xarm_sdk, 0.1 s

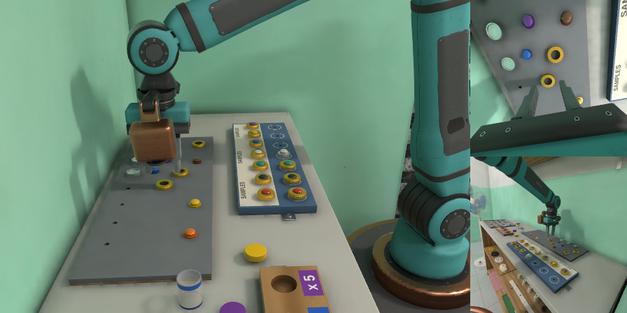R 655 243 59, 0 0 -100, -98 -19 0, 43. Camera 401 948 414, 14 -90 -42, -99 -15 -2
arm.set_servo_cartesian([654.7, 243.3, 58.9, -179.8, 0.0, -79.3])
arm.set_gripper_position(329)

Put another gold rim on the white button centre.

arm.set_servo_cartesian([655.8, 242.0, 38.8, -179.8, 0.0, -79.3])
